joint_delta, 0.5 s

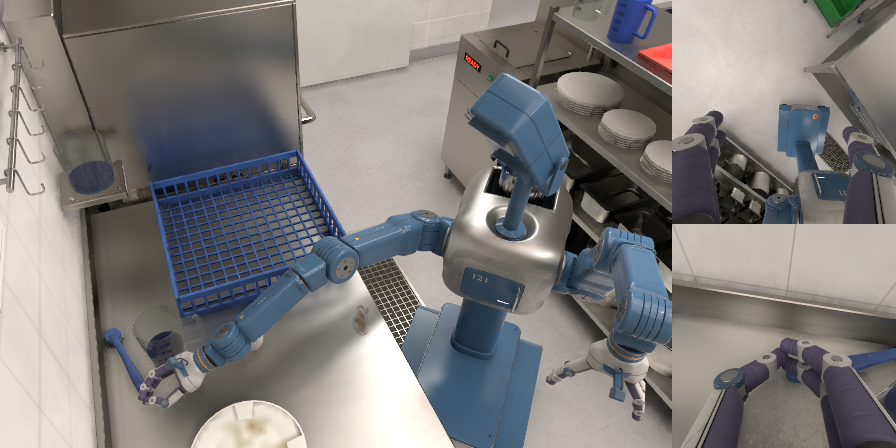R joints 114 29 36 -70 -19 144, 802 -659 45, 67 -61 -42, -61 -78 16, 0, tips 0 -4 144, 12 4 146, -12 4 146. L joints 154 0 41 0 -111 90, 550 225 300, 0 0 -100, 0 -100 0, 126, tips 0 75 145, 12 -74 147, -12 -74 147. Torso joints 521. Camera 1198 -9 1218, -66 -29 -70, -40 92 0

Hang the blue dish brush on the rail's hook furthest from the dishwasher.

R498509506482510514500t500502500i500499500m500499500
